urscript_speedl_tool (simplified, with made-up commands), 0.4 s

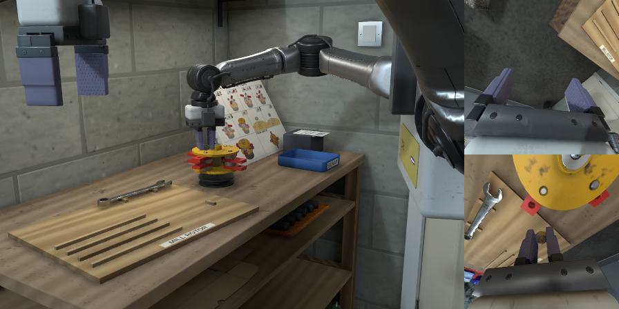R -74 264 1229, 0 100 0, 96 0 29, 18. L -188 52 552, 0 100 0, 21 0 98, 94. Base. Camera 404, 0 23 97, 100 1 0

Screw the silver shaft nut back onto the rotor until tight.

right: speedl(in_tool([0.165, 0.096, -0.086, 0.00, 0.00, -1.16]), a=5)
right: rq_move(255)
left: speedl(in_tool([0.000, 0.000, 0.000, 0.00, 0.00, 0.00]), a=5)
left: rq_move(0)
set_base([0.000, 0.000, 0.000])
